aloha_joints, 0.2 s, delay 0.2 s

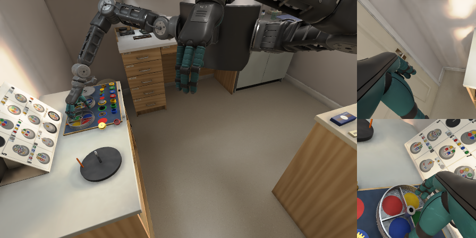R joints 13 105 -55 97 116 -11 -17, 414 -618 925, 1 0 -100, 100 -4 1, 91, tips 15 -6 125, 24 100 125, 6 100 125, -10 40 66. L joints 113 34 -78 102 80 -96 66, 520 81 1339, 0 0 -100, -100 0 0, 96, tips 15 12 123, 21 -106 124, 4 -106 125, -13 -107 122. Torso joints 415. Base. Camera 872 220 1537, -66 -34 -67, -42 91 -4
[1.973, 0.592, -1.362, 1.781, 1.388, -1.681, 1.158, 1.00, 0.015, 0.012, 0.123, 0.021, -0.106, 0.124, 0.004, -0.106, 0.125, -0.013, -0.107, 0.122, 0.227, 1.824, -0.956, 1.693, 2.030, -0.191, -0.290, 0.95, 0.015, -0.006, 0.125, 0.024, 0.100, 0.125, 0.006, 0.100, 0.125, -0.010, 0.040, 0.066, 0.415, 0.000, 0.000, 0.000]

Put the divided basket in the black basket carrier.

[1.971, 0.593, -1.363, 1.785, 1.386, -1.679, 1.160, 1.00, 0.015, 0.012, 0.123, 0.021, -0.106, 0.124, 0.004, -0.106, 0.125, -0.013, -0.107, 0.122, 0.025, 1.875, -0.814, 1.753, 1.235, -0.138, 0.692, 0.94, 0.015, -0.006, 0.125, 0.024, 0.100, 0.125, 0.006, 0.100, 0.125, -0.010, 0.040, 0.066, 0.416, 0.000, 0.000, -0.001]
